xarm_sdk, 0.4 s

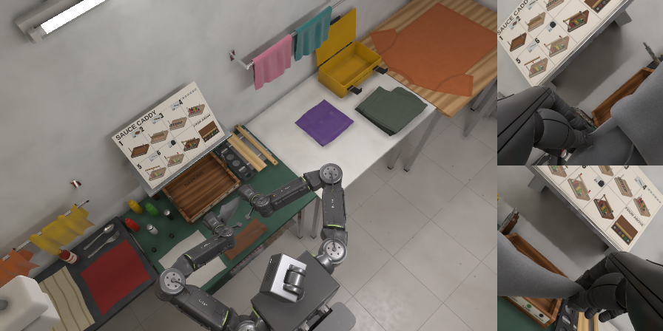R 538 -134 300, 36 0 -93, 93 0 36, 0, tips 14 38 105, 20 47 107, 4 41 107, -10 38 102, -23 39 92. L 536 38 300, 36 0 -93, -93 0 -36, 0, tips 12 -33 106, 18 -43 106, 3 -41 107, -10 -39 102, -23 -40 92. Base. Camera -104 154 1821, 43 -23 -87, -63 -77 -10
right.set_servo_cartesian([537.7, -133.8, 299.9, 158.7, -0.1, 90.3])
right.set_gripper_position(0)
right.move_thumb(13.8, 37.8, 105.1)
right.move_index(19.8, 47.2, 106.8)
right.move_middle(4.2, 41.4, 106.5)
right.move_ring(-10.2, 38.1, 102.3)
right.move_little(-23.3, 39.5, 91.9)
left.set_servo_cartesian([535.9, 38.2, 299.8, -158.7, 0.0, -90.1])
left.set_gripper_position(0)
left.move_thumb(11.9, -33.4, 106.0)
left.move_index(17.8, -43.4, 105.9)
left.move_middle(3.3, -41.4, 106.7)
left.move_ring(-10.2, -38.6, 102.3)
left.move_little(-23.3, -39.7, 91.9)
base.move(0.0, 0.0, 0.0)

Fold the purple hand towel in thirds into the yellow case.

right.set_servo_cartesian([536.9, -133.8, 306.5, 158.0, 0.1, 90.3])
right.move_thumb(14.3, 57.5, 97.7)
right.move_index(16.5, 34.4, 101.7)
right.move_middle(4.3, 34.6, 103.2)
right.move_ring(-10.2, 38.2, 102.3)
right.move_little(-23.2, 39.4, 91.9)
left.set_servo_cartesian([535.8, 38.2, 306.0, -158.4, 0.1, -90.1])
left.move_thumb(14.2, -55.2, 98.1)
left.move_index(16.5, -31.2, 101.1)
left.move_middle(4.0, -33.6, 102.7)
left.move_ring(-10.2, -38.5, 102.3)
left.move_little(-23.2, -39.6, 91.9)
base.move(0.0, 0.1, 0.0)
